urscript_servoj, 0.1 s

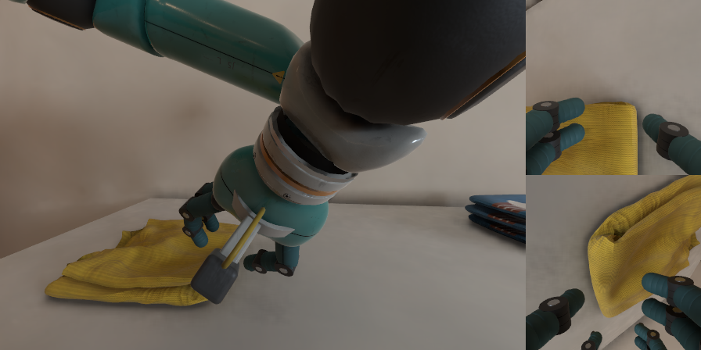R joints 123 39 -102 136 29 -70 66, 413 69 859, 57 45 -68, 2 83 56, 45, tips 0 -32 146, 12 31 146, -12 31 147. L joints 124 31 -99 100 -111 100 -4, 539 68 860, 49 49 -72, 0 -83 -56, 46, tips 0 32 145, 12 -31 146, -12 -31 146. Torso joints 391. Base. Head 6 9. Camera 189 9 975, 98 10 -15, 10 -100 0
servoj([2.1412, 0.6874, -1.7793, 2.3760, 0.5136, -1.2218, 1.1499]) # right
rq_move(163) # right
set_thumb([0.000, -0.032, 0.146]) # right
set_index([0.012, 0.031, 0.146]) # right
set_middle([-0.012, 0.031, 0.147]) # right
servoj([2.1568, 0.5434, -1.7209, 1.7379, -1.9458, 1.7482, -0.0688]) # left
rq_move(162) # left
set_thumb([0.000, 0.032, 0.145]) # left
set_index([0.012, -0.031, 0.146]) # left
set_middle([-0.012, -0.031, 0.146]) # left
set_torso([0.391])
set_base([0.000, 0.000, 0.0000])
set_head([0.0981, 0.1489])

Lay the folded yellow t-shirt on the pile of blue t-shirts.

servoj([2.1235, 0.6895, -1.7896, 2.3738, 0.4909, -1.2215, 1.1491]) # right
servoj([2.1475, 0.5236, -1.7246, 1.7182, -1.9520, 1.7437, -0.0659]) # left
set_base([0.000, 0.000, -0.0001])
